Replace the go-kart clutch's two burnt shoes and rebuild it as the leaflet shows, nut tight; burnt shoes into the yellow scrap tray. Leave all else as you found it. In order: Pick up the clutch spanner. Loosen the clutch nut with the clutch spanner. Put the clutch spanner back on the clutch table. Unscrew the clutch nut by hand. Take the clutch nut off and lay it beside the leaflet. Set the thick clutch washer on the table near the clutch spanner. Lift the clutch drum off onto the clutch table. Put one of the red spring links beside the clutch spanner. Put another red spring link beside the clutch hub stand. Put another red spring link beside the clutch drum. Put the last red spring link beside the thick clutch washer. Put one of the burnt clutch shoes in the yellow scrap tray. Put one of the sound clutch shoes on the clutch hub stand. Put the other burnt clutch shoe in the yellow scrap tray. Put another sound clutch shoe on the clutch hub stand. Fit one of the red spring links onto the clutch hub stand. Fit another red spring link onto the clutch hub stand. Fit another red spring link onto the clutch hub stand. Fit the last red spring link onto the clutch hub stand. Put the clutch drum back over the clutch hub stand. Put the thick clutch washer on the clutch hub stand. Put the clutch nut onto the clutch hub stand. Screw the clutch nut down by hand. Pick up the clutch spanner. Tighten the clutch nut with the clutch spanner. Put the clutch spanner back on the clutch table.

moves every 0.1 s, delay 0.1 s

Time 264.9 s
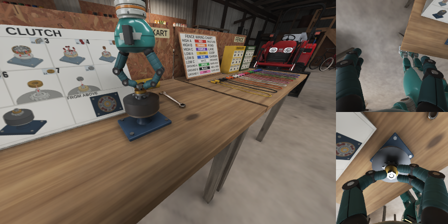C530 R482523326500600500600500493016t500483629i512516630m488516630e555463338 L379446223500600501570499571126t500575645i512426647m488426647e405422161 E454530

Rt500498500i500501500m500501500
Rt500500498i500499499m500499499
Rt500504497i500498498m500497498
Rt500508496i500493497m500493497
R500500500500504500500
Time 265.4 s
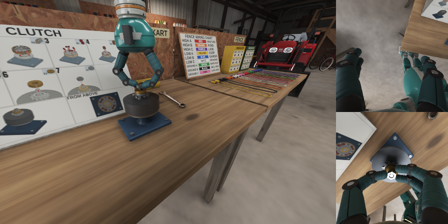C530 R482523326500600500600500493012t500484628i512513629m488513630e555463338 L379446223500600501570499571126t500575645i512426647m488426647e405422161 E454530

R500500500500510500500t500507497m500494498
R500500500500521500500t500507497i500497500m500493497
R501500500500533500500t500508497i500498500m500492497
R502500500500543500500i500498500m500491496e503497500
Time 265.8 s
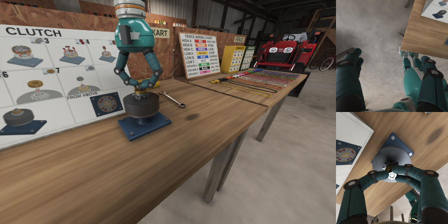C530 R482523326501600500595499470008t500485629i512507628m488514630e555463338 L379446223500600501570499571126t500575645i512426647m488426647e405422161 E454530

R503501499500550500500t500508496i500498500m500490496
R503501498500554500500t500507496i500499500
R502501497500554500500t500506497i500500501m500492497
R502501497501555500500t500505497i500501501e501497500
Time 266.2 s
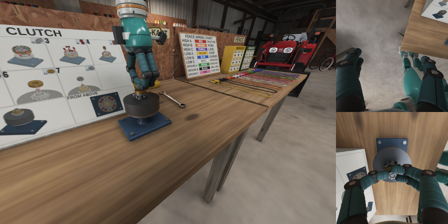C530 R482523325500600499548499412007t500486629i512505628m488514631e556463338 L379446223500600501570499571126t500575645i512426647m488426647e405422161 E454530

R501501497501555500500t500505498i500502501m500493497
R501501496500555500500t500504498
R500501496500554500500i500502501m500494498
R499501496500554500500t500504498e499497500
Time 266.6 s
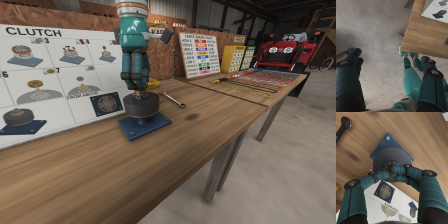C530 R482523324500600500467500406008t500485629i512507629m488513631e556462338 L379446223500600501570499571126t500575645i512426647m488426647e405422161 E454530

R499501497500554500500
R498501497500555500500
R498501497500555500500m500494497
R497501498500555501500
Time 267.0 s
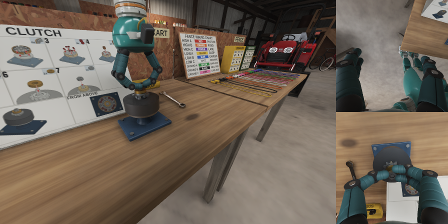C530 R482523323500600500408500460008t500485629i512508629m488513631e555461338 L379446223500600501570499571126t500575645i512426647m488426647e405422161 E454530

R497501498500555500500e497498500
R497501499500554500500
R497501499500554500500
R497501500501554500500
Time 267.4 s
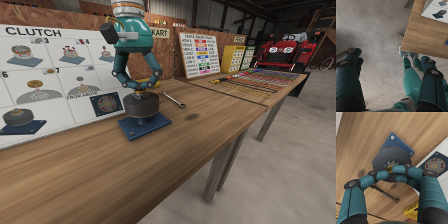C530 R481523323500600500409500541008t500485629i512508629m488514631e554461338 L379446223500600501570499571126t500575645i512426647m488426647e405422161 E454530

R497501500501555500500m500493497e497498500
R497500501500555501500
R498500502500555501500
R498500502500555501500
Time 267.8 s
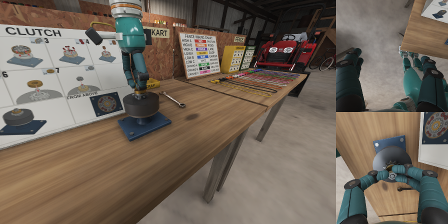C530 R480523324500600500469500595008t500486629i512508629m488514631e553461338 L379446223500600501570500571126t500575645i512426647m488426647e405422161 E454530

R499500502501555500500e499497500
R499500502501554500500
R500500502500555500500
R500500502500548501500
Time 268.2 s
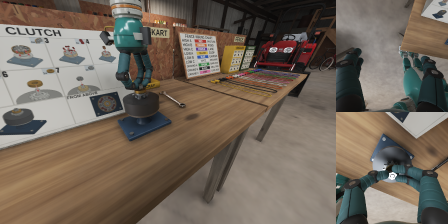C530 R480523325500600500548499588008t500486629i512508629m488514631e553460338 L379445223500600501570499571126t500575645i512426647m488426647e404422161 E454530

R500501502500537500500
R500501501500523500500
hold
hold
